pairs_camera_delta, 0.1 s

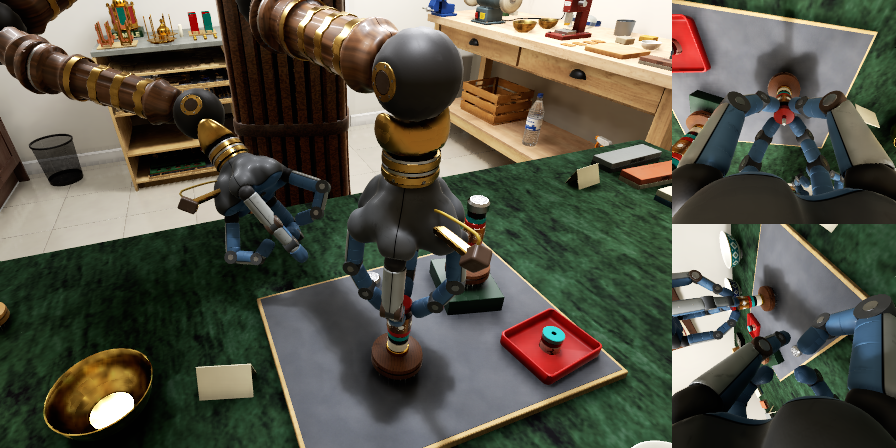R -58 44 672, 59 80 -12, 15 4 99, 15, tips 0 0 178, 35 0 132, 0 34 132, -34 0 132. L 83 99 549, 3 83 55, -31 53 -79, 27, tips 0 23 178, 23 1 177, -1 -23 178, -23 1 178. Base. Camera 527, -3 -83 -55

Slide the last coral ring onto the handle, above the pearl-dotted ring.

R: position x=+0 y=+0 z=+0 grip=-1 index index_x=+0 index_y=+0 index_z=+0 middle middle_x=+0 middle_y=+0 middle_z=+0 ring ring_x=+0 ring_y=+0 ring_z=+0 | L: position x=+0 y=+6 z=+3 rotation rx=-0.1 ry=+0.0 rz=+0.0 grip=-3 thumb thumb_x=+0 thumb_y=-1 thumb_z=+0 index index_x=-1 index_y=+0 index_z=+0 middle middle_x=+0 middle_y=+1 middle_z=+0 ring ring_x=+2 ring_y=+0 ring_z=+0 | base forward=+0 left=+0 turn_left=+0.0
